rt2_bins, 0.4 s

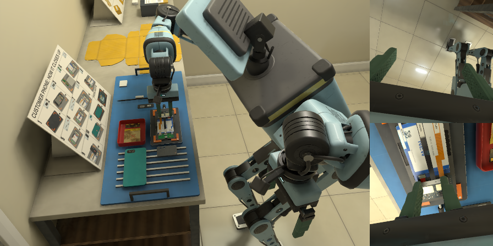R 416 -182 866, 0 -1 -100, 98 -18 0, 30. L 279 425 1067, 0 0 -100, 0 -100 0, 110. Base. Camera 557 736 1662, -17 -72 -68, -96 27 -4

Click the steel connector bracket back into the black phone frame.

0 128 128 119 128 128 128 185 128 128 128 128 128 128 0 128 128 128
